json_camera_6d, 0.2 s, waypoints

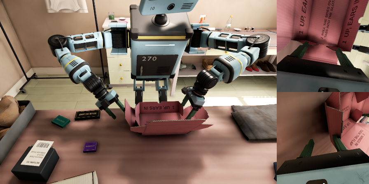R -102 114 832, 60 75 28, 79 -51 -33, 62. L 255 101 846, -30 77 57, -6 -61 79, 93. Base. Camera 687, 1 -79 -61
{"right": {"position": [-0.102, 0.114, 0.832], "rotation": [0.102, -0.416, 0.904, 0.793, -0.515, -0.326], "gripper": 0.062}, "left": {"position": [0.255, 0.101, 0.846], "rotation": [-0.953, -0.203, -0.224, -0.057, -0.608, 0.792], "gripper": 0.093}, "base": [0.000, 0.000, 0.000]}

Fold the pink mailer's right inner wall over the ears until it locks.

{"right": {"position": [-0.073, 0.103, 0.825], "rotation": [0.101, -0.416, 0.904, 0.792, -0.515, -0.326], "gripper": 0.063}, "left": {"position": [0.255, 0.105, 0.853], "rotation": [-0.957, -0.191, -0.220, -0.057, -0.617, 0.785], "gripper": 0.086}, "base": [0.000, 0.000, 0.000]}
